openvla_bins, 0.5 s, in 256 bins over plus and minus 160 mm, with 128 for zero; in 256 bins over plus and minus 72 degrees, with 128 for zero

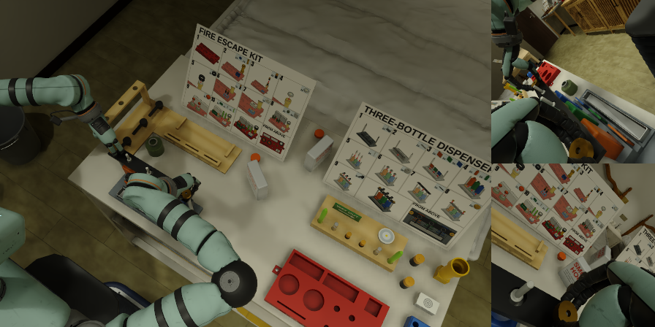R -160 79 1091, 0 45 89, 78 -56 29, 19, tips 13 23 104, 20 54 105, 6 55 105. L -376 -42 1152, 0 45 90, -76 -59 29, 19, tips 14 -22 104, 20 -53 106, 5 -54 106. Base. Camera 1192, 0 -45 -89

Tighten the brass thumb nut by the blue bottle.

129 128 128 129 139 149 12 127 124 130 128 130 129 128 130 128 128 129 128 127 139 149 11 127 128 128 128 128 128 128 128 128 128 128 128
